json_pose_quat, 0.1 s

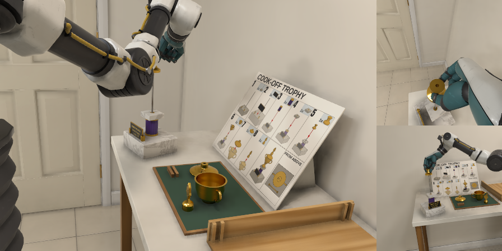R 676 -331 290, 11 52 -85, 98 -20 0, 6, tips 15 33 124, 15 63 125, 6 45 62, -10 43 56, -22 42 51. Base. Camera -458 -440 498, 94 -1 -34, 1 -100 6
{"arm": {"position": [0.676, -0.331, 0.290], "rotation": [0.174, -0.743, -0.610, -0.214], "gripper": 0.006, "thumb": [0.015, 0.033, 0.124], "index": [0.015, 0.063, 0.125], "middle": [0.006, 0.045, 0.062], "ring": [-0.010, 0.043, 0.056], "little": [-0.022, 0.042, 0.051]}, "base": [0.000, 0.000, 0.000]}

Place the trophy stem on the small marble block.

{"arm": {"position": [0.676, -0.331, 0.285], "gripper": 0.000, "thumb": [0.017, 0.051, 0.118], "index": [0.019, 0.047, 0.120], "little": [-0.021, 0.041, 0.052]}}
